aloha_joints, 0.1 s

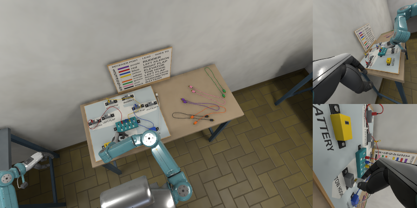R joints 109 -7 -106 88 59 -115 69, 506 -41 76, 0 -75 -66, 100 4 -4, 3, tips 17 34 124, 16 61 126, 6 45 65. L joints 108 83 -70 91 126 -80 -22, 467 391 242, -4 -31 -95, -76 63 -17, 16, tips 15 -25 124, 15 -68 125, 7 -44 74. Torso joints 226. Base. Camera 93 -127 1356, 41 -13 -90, -33 -94 -2
[1.881, 1.441, -1.219, 1.583, 2.193, -1.403, -0.384, 0.16, 0.015, -0.025, 0.124, 0.015, -0.068, 0.125, 0.007, -0.044, 0.074, 1.906, -0.116, -1.850, 1.543, 1.030, -2.008, 1.209, 0.03, 0.017, 0.034, 0.124, 0.016, 0.061, 0.126, 0.006, 0.045, 0.065, 0.226, 0.000, 0.000, 0.000]

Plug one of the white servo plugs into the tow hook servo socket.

[1.881, 1.441, -1.219, 1.582, 2.193, -1.403, -0.383, 0.16, 0.015, -0.026, 0.124, 0.015, -0.068, 0.125, 0.007, -0.043, 0.074, 1.892, -0.144, -1.870, 1.501, 1.035, -2.017, 1.218, 0.00, 0.017, 0.042, 0.122, 0.017, 0.054, 0.124, 0.006, 0.045, 0.064, 0.226, 0.000, 0.000, 0.000]
